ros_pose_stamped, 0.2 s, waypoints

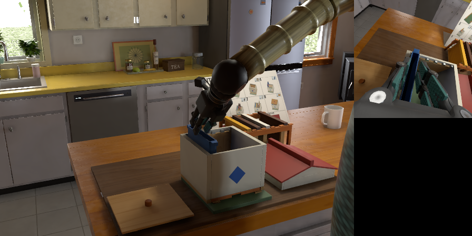R 674 101 232, 67 0 -74, -1 -100 0, 24. Base. Camera -205 550 567, 88 -37 -30, -39 -92 -1
pose: {position: {x: 0.6745, y: 0.1009, z: 0.2323}, orientation: {x: 0.932, y: -0.005, z: 0.361, w: 0.000}}
gripper: {position: 0.0236}
base: {forward: 0.0000, left: 0.0000, turn_left: 0.000}

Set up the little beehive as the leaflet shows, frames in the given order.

pose: {position: {x: 0.6737, y: 0.1002, z: 0.2235}, orientation: {x: 0.933, y: -0.005, z: 0.361, w: 0.000}}
gripper: {position: 0.0188}
base: {forward: 0.0001, left: 0.0000, turn_left: 0.000}
